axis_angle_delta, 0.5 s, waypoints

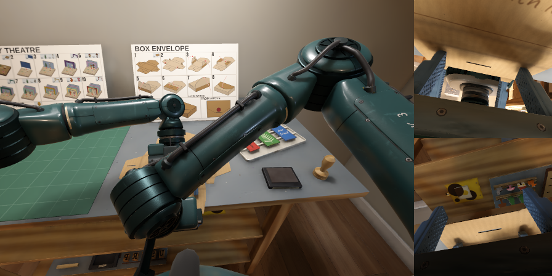R 291 49 2, 31 1 -95, 1 100 1, 98. L 361 44 17, -64 0 -77, 1 -100 0, 90. Base. Head -6 38. Camera 114 -9 372, 78 -8 -62, -10 -99 0

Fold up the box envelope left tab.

right position: 0.6 0.0 1.1; rotation: 0.00 1.00 0.00 4.5
left position: -0.4 -0.1 -0.9; rotation: 0.16 -0.19 0.97 0.1; gripper: 9.0
base: 0.0 0.0 0.0
